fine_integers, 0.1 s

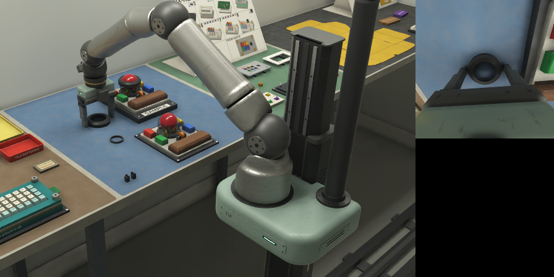R 130 -610 14, 0 0 -100, -100 0 0, 90. Base. Camera 1028 763 883, -62 -61 -50, -71 70 3
13013,-61027,1394,22175,-22219,33,8966,0,0,0

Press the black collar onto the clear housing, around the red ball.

13006,-61051,1404,22176,-22213,44,4966,8,0,2
